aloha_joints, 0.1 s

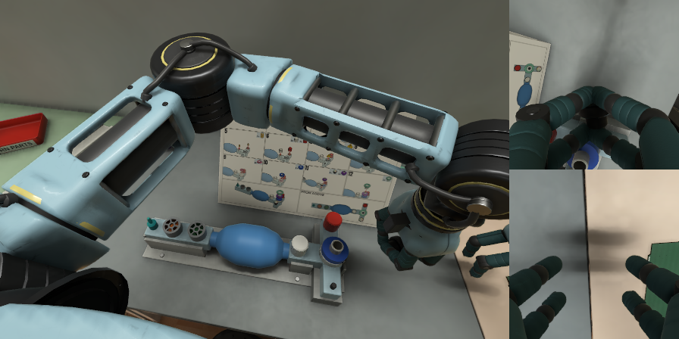R joints 95 69 -101 112 -90 84 -62, 439 -302 75, 0 0 -100, 24 -97 0, 54, tips 19 -35 131, 19 35 131, -19 34 131, -19 -35 131. L joints 98 0 -90 97 -90 86 -53, 365 -113 141, 14 -7 -99, -86 -51 -9, 0, tips 19 3 130, 19 -6 132, -19 -8 128, -19 2 126. Torso joints 613. Base. Camera 123 30 528, 58 27 -77, 42 -91 0
[1.717, 0.002, -1.571, 1.695, -1.573, 1.503, -0.918, 0.00, 0.019, 0.003, 0.130, 0.019, -0.006, 0.132, -0.019, -0.008, 0.128, -0.019, 0.002, 0.126, 1.664, 1.213, -1.754, 1.951, -1.578, 1.464, -1.075, 0.48, 0.019, -0.035, 0.131, 0.019, 0.035, 0.131, -0.019, 0.034, 0.131, -0.019, -0.035, 0.131, 0.613, 0.000, 0.000, 0.000]

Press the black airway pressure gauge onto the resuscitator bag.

[1.703, -0.016, -1.612, 1.706, -1.670, 1.435, -0.629, 0.00, 0.018, -0.027, 0.108, 0.019, 0.038, 0.091, -0.019, 0.028, 0.098, -0.019, -0.029, 0.099, 1.664, 1.213, -1.754, 1.951, -1.578, 1.464, -1.075, 0.49, 0.019, -0.035, 0.131, 0.019, 0.035, 0.131, -0.019, 0.035, 0.131, -0.019, -0.035, 0.131, 0.613, 0.000, 0.000, 0.000]
